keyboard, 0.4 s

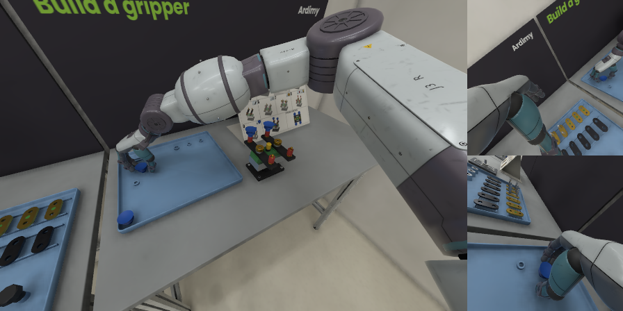R -340 416 403, -7 100 1, -99 -7 15, 50, tips 21 23 153, 34 92 155, 9 93 154. L -619 87 113, 0 100 0, 26 0 -97, 119, tips 21 14 152, 30 -130 154, 6 -130 154. Base. Head -15 42. Camera 444, 0 67 75, 100 0 0

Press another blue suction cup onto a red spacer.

R> x15 thumb 0 6 0 index 0 -8 0 middle 0 -8 0
